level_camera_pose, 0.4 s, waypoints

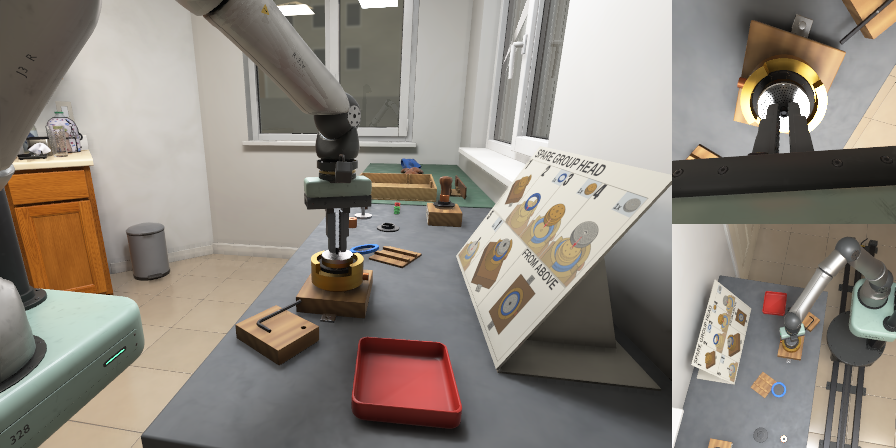R 2 222 630, 0 100 0, -98 0 -19, 9. Base. Camera 326, 0 28 96, 100 0 0
R500555408500600500402500481009 B500500500

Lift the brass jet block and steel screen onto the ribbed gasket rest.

R500555408500600500407500537000
